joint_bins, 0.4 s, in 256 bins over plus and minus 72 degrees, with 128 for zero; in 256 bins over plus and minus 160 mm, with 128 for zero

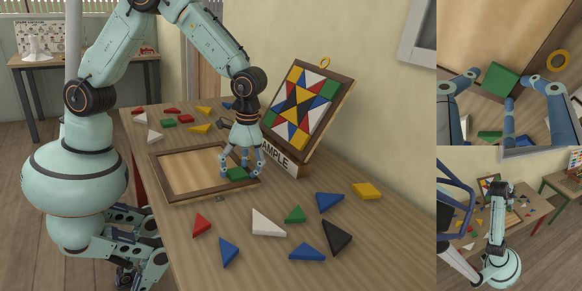R joints 46 23 100 11 50 -52, 332 -357 855, 1 -1 -100, 100 -2 1, 67, tips 0 -63 147, 27 15 146, -26 15 148. Torso joints 155. Base. Camera -36 -1009 1323, 36 81 -47, 92 -39 2

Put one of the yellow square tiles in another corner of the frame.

126 122 128 127 135 134 118 128 128 128 127 128 128 128 128 128 128 128 128 128
